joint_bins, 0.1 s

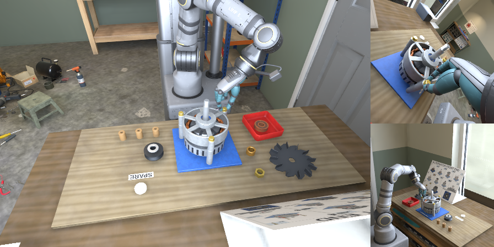R joints 15 9 45 102 -40 89 118, 418 60 129, 0 0 -100, 15 -99 0, 5, tips 12 27 105, 13 51 106, 5 38 53. Torso joints 404. Base. Camera 913 -127 527, -74 10 -67, 14 99 -1

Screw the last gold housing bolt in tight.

127 107 114 145 144 91 75 22 128 128 128 128 129 128 128 128 128 128 128 128 128
